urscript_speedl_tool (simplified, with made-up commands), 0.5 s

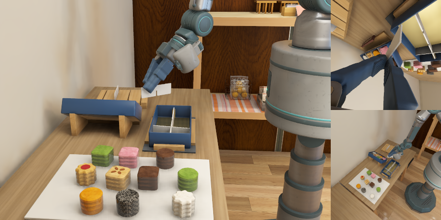R -52 301 998, -60 72 -34, 48 -1 -88, 1. Base. Camera 416, 0 35 94, 100 0 0

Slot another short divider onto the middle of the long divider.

speedl(in_tool([0.002, 0.110, 0.000, 0.44, -0.01, 0.48]), a=5)
rq_move(255)
set_base([0.000, 0.000, 0.000])
